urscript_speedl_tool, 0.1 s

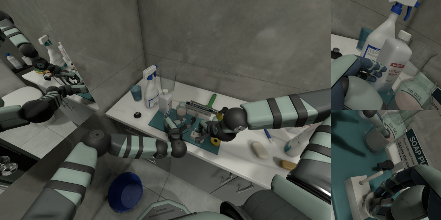R 180 533 320, 2 100 0, -10 0 100, 14, tips 13 26 104, 20 53 106, 5 53 105, -8 34 55. L 61 500 410, 52 26 81, 84 -1 -54, 81, tips 13 8 104, 17 -87 105, 3 -88 105, -11 -88 102. Base. Head -12 48. Camera 607, 0 75 67, 100 0 0

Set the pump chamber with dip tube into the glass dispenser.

speedl(in_tool([0.000, 0.000, 0.000, 0.00, 0.00, 0.00]), a=5) # right
rq_move(234) # right
set_thumb([0.000, 0.009, 0.000]) # right
set_index([0.000, -0.018, 0.000]) # right
set_middle([0.000, 0.014, -0.004]) # right
set_ring([0.000, 0.000, 0.000]) # right
speedl(in_tool([0.000, 0.000, 0.000, 0.00, 0.00, 0.00]), a=5) # left
rq_move(0) # left
set_thumb([0.000, 0.000, 0.000]) # left
set_index([0.000, 0.000, 0.000]) # left
set_middle([0.000, 0.000, 0.000]) # left
set_ring([0.000, 0.000, 0.000]) # left
set_base([0.000, 0.000, 0.00])
set_head([0.00, 0.00])
